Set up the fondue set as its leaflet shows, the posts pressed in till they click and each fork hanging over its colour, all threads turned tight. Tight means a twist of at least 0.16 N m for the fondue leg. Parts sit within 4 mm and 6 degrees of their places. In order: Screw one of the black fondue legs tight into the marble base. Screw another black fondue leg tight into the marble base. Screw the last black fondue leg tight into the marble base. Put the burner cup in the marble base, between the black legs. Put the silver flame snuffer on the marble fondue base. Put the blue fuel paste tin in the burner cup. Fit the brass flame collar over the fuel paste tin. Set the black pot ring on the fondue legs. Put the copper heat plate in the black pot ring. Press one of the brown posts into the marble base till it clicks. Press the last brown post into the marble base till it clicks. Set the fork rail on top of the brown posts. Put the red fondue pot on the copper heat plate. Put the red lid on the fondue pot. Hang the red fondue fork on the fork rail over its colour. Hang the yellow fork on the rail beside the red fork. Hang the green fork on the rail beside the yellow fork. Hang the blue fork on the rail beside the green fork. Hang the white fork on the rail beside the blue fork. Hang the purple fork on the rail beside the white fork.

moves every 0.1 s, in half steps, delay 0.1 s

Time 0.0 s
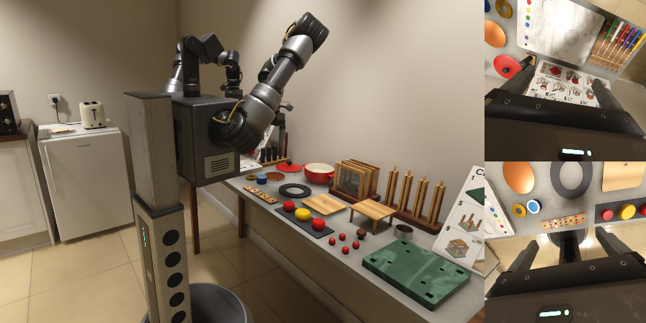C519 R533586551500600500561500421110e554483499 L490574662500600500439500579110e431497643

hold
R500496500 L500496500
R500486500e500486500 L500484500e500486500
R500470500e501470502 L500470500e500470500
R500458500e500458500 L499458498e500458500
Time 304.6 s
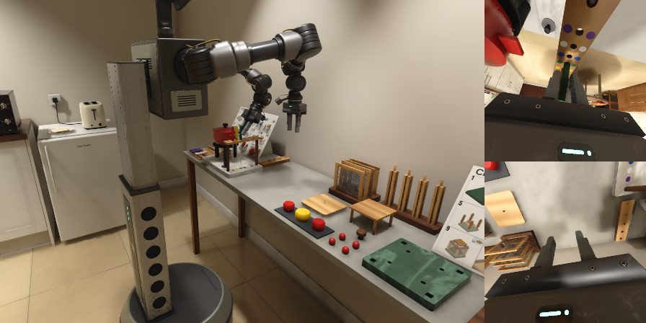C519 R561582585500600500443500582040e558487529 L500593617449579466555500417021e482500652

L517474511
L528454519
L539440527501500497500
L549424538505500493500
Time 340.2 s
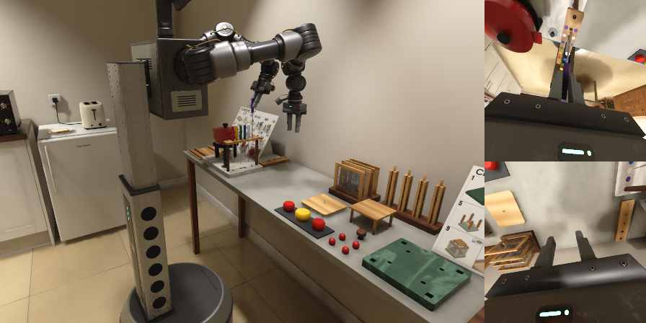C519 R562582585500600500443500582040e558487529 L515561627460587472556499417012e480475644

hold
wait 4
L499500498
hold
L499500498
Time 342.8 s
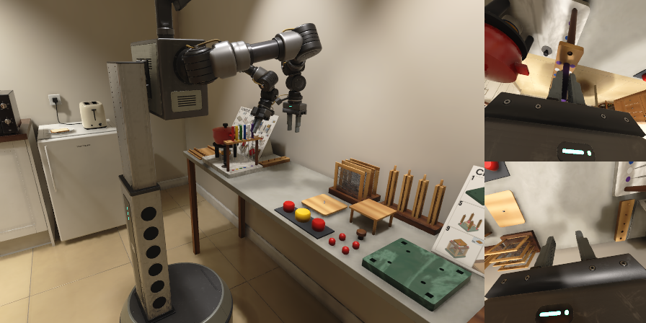C519 R561581585500600500443500582040e558487529 L515593626460587473556500417012e485499645

L500500500500500500540
L500500500500500500540
L500500500500500500540
L497500499500500500535
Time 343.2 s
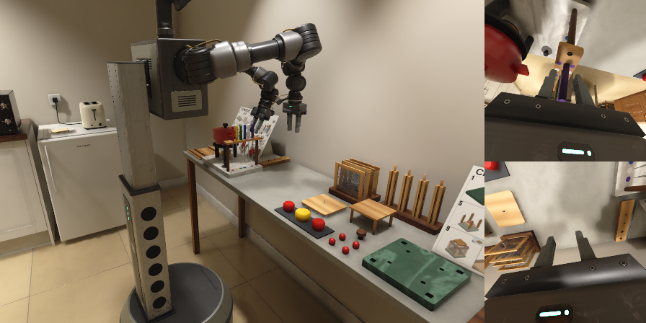C519 R561582585500600500443500582040e558487529 L515593626459587473556500417049e485499645

hold
L500500500
hold
L503496501
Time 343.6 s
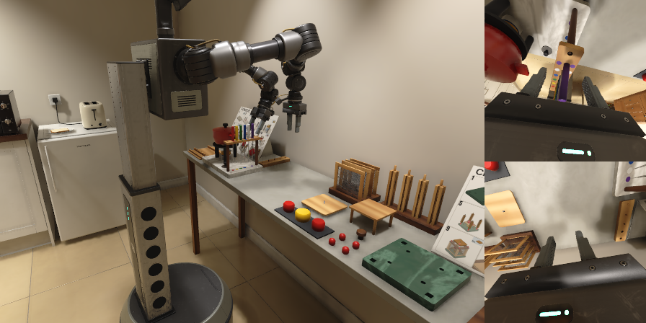C519 R561582585500600500443501582040e558487529 L515593626459587473556500417069e485499645

L510478506
L516458514
L519442528501500497500
L512438545503500496500
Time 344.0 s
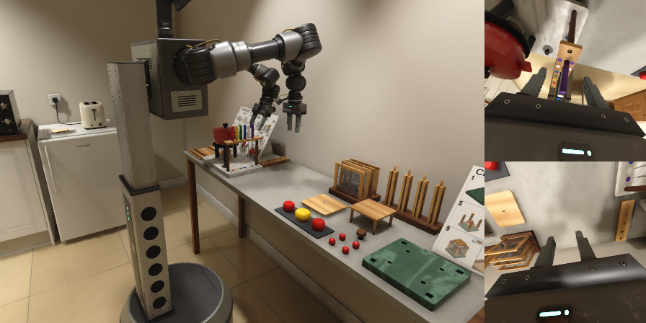C519 R562582585500600500443500582040e558487529 L518586629460587473556500417069e485494643

L485452575507500492500
L453474601510500488500
L432496612510500484500e421472629
L420512611510500484500
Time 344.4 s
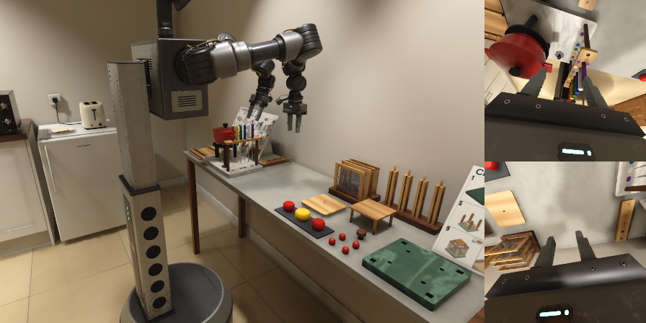C519 R562582585500600500443500582040e558487529 L511579648467592478556500417069e475485660

L418524606511500483500
L420526598511500483500e398506607
L419528596511500483500e393516598
L417530597512500485500e391522586
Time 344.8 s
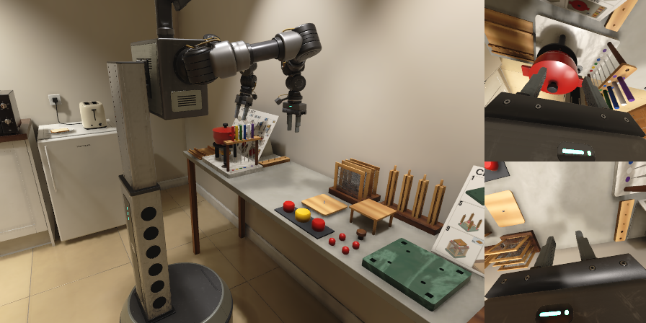C519 R562581585500600500443500582040e558487529 L493585670480597486556499417069e453486684

L417530600512500485500e389522573
L417530600511500483500e385524564
L420528598511500483500e378528557
L421528595512500485500e384530545
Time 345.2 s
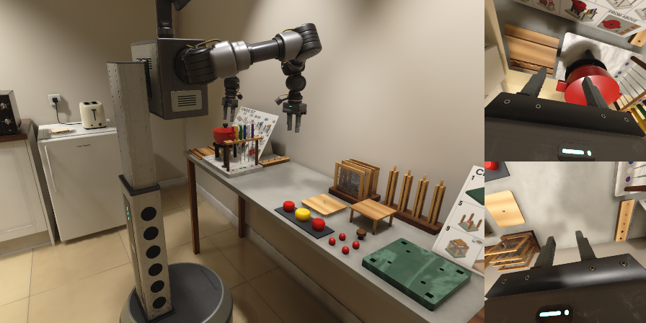C519 R561581585500600500443501582040e558487529 L476591691492600494556499417069e428492698

L424526589510500488500e393532533
L435522579508500489500e404530523
L450518560e430522514
L466512538
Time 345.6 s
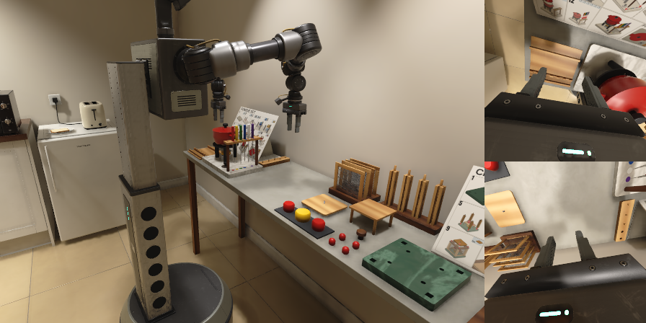C519 R561582585501600500443501582040e558487529 L462596708500600499556500417069e408498704

L485504519502500499500
hold
hold
hold
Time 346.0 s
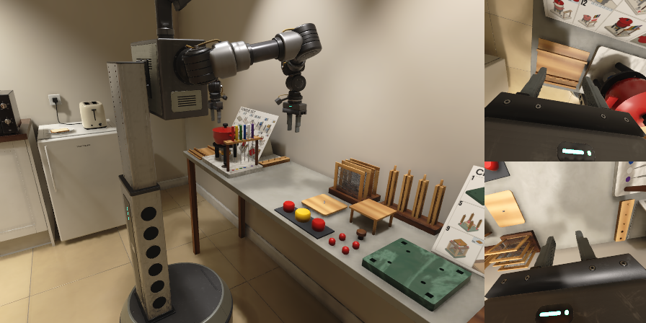C519 R562582585500600500443500582040e558487529 L460597710500600500556500417069e406498704

hold
L498500501
hold
hold
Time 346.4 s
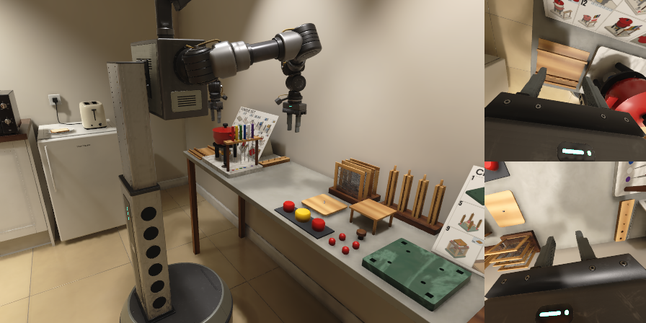C519 R561582585500600500443501582040e558487529 L460597710500600500556500417069e406498704

hold
hold
hold
hold
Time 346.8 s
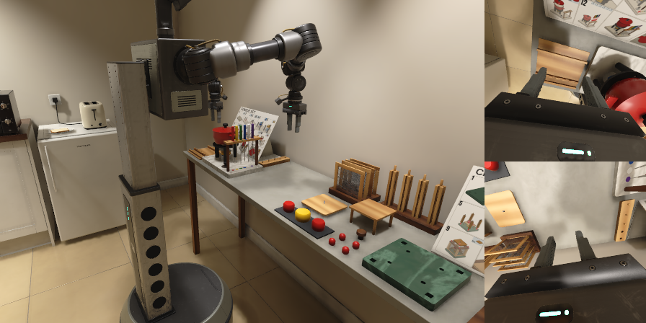C519 R561582585500600500443501582040e558487529 L460597710500600500556500417069e406498704

hold
hold
hold
hold
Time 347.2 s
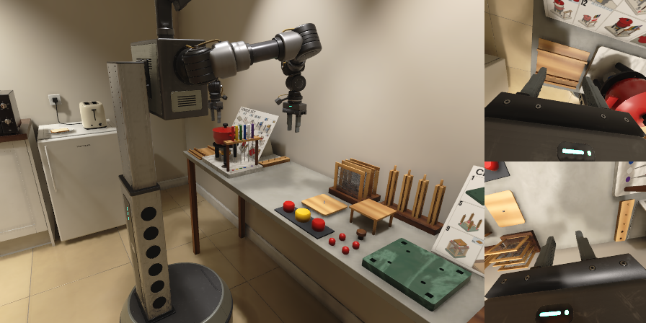C519 R561582585500600500443501582040e558487529 L460597710500600500556500417069e406498704

done
